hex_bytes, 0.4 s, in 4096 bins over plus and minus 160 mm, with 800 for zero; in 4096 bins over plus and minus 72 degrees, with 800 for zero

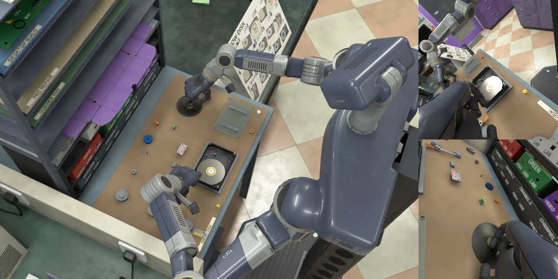R -7 1476 961, 0 100 0, -92 0 -39, 17, tips 17 24 107, 17 68 107, 6 44 68, -10 40 60, -21 40 54. L -28 1375 572, 0 100 -1, -58 -1 -82, 21, tips 17 -21 107, 17 -72 108, 6 -44 74, -10 -41 66, -22 -39 59. Base. Camera 2359, 2 88 48, 100 -3 0

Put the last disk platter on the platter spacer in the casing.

80980873C800800800F9B80080080080B7E97FF80080E7D580180B7EE7FC80A7F27FC801802800800800C72800800800800800800800800800800800800800800800800800800
